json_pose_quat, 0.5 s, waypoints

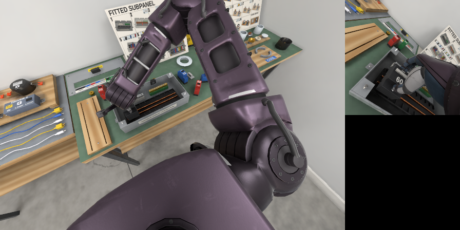R 436 0 944, 0 0 -100, 100 0 0, 39, tips 12 14 105, 20 65 106, 5 65 105, -9 36 47, -18 35 42. Base. Camera 107 -34 1364, 41 -23 -88, -50 -87 0
{"arm": {"position": [0.436, 0.000, 0.944], "rotation": [0.000, 0.708, 0.707, 0.002], "gripper": 0.039, "thumb": [0.012, 0.014, 0.105], "index": [0.020, 0.065, 0.106], "middle": [0.005, 0.065, 0.105], "ring": [-0.009, 0.036, 0.047], "little": [-0.018, 0.035, 0.042]}, "base": [0.000, 0.000, 0.000]}

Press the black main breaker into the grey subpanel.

{"arm": {"position": [0.435, 0.004, 0.929], "rotation": [0.001, 0.708, 0.707, 0.001], "gripper": 0.025, "thumb": [0.014, 0.032, 0.101], "index": [0.019, 0.055, 0.104], "middle": [0.004, 0.056, 0.103], "ring": [-0.009, 0.036, 0.046], "little": [-0.018, 0.034, 0.043]}}
